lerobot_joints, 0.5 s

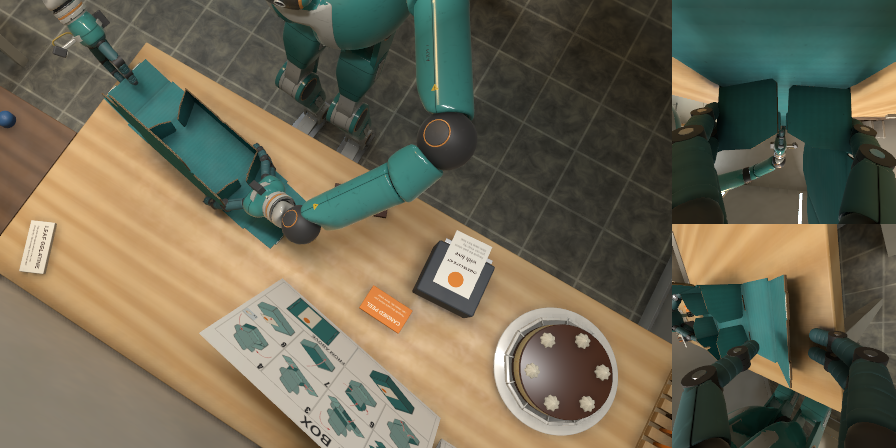R joints 73 86 -87 107 -45 37 -75, 436 -239 41, 15 66 -74, -10 -73 -67, 55, tips 0 -37 146, 12 36 146, -12 35 146. L joints 84 59 -98 82 -12 49 -17, 485 97 43, -11 -84 -53, 99 -15 3, 126, tips 0 77 144, 12 -75 146, -12 -73 146. Torso joints 480. Base. Camera 636 466 1105, -17 -13 -98, -57 82 -1
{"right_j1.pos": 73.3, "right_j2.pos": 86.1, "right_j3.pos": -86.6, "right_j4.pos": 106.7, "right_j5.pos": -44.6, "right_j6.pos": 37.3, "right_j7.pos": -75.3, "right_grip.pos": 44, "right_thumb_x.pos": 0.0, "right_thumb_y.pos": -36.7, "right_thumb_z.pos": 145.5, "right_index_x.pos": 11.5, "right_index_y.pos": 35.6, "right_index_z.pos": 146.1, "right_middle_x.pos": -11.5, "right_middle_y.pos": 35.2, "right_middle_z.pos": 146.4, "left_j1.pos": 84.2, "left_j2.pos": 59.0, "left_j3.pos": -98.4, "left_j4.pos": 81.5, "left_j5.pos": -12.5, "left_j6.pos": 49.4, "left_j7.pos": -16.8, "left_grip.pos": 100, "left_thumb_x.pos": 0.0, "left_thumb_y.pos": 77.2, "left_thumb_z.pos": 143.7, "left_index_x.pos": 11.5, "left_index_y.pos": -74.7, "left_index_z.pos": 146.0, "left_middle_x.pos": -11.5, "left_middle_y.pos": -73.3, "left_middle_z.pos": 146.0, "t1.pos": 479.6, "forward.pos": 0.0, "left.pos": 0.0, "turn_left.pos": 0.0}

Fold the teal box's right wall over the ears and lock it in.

{"right_j1.pos": 78.7, "right_j2.pos": 79.6, "right_j3.pos": -90.1, "right_j4.pos": 104.5, "right_j5.pos": -45.5, "right_j6.pos": 37.1, "right_j7.pos": -71.0, "right_grip.pos": 44, "right_thumb_x.pos": 0.0, "right_thumb_y.pos": -37.0, "right_thumb_z.pos": 145.5, "right_index_x.pos": 11.5, "right_index_y.pos": 35.2, "right_index_z.pos": 146.1, "right_middle_x.pos": -11.5, "right_middle_y.pos": 35.6, "right_middle_z.pos": 146.4, "left_j1.pos": 84.6, "left_j2.pos": 58.9, "left_j3.pos": -98.6, "left_j4.pos": 82.1, "left_j5.pos": -12.9, "left_j6.pos": 48.6, "left_j7.pos": -16.6, "left_grip.pos": 95, "left_thumb_x.pos": 0.0, "left_thumb_y.pos": 36.5, "left_thumb_z.pos": 151.4, "left_index_x.pos": 11.5, "left_index_y.pos": -40.7, "left_index_z.pos": 152.5, "left_middle_x.pos": -11.5, "left_middle_y.pos": -40.0, "left_middle_z.pos": 153.0, "t1.pos": 476.9, "forward.pos": 0.0, "left.pos": 0.0, "turn_left.pos": 0.0}
